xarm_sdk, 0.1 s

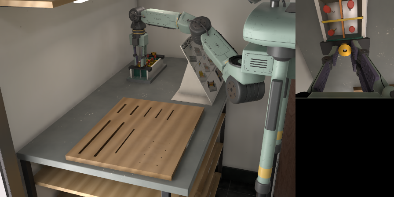R 827 -298 104, 0 0 -100, -100 0 0, 28. Base. Camera 1 1219 690, 42 -81 -42, -89 -45 -3
arm.set_servo_cartesian([826.7, -297.7, 103.5, -179.8, -0.1, -90.0])
arm.set_gripper_position(199)
base.move(0.0, 0.0, 0.0)

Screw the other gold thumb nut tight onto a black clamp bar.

arm.set_servo_cartesian([825.6, -297.9, 103.5, -179.8, -0.1, -117.1])
arm.set_gripper_position(3)
base.move(-0.2, 0.0, 0.0)
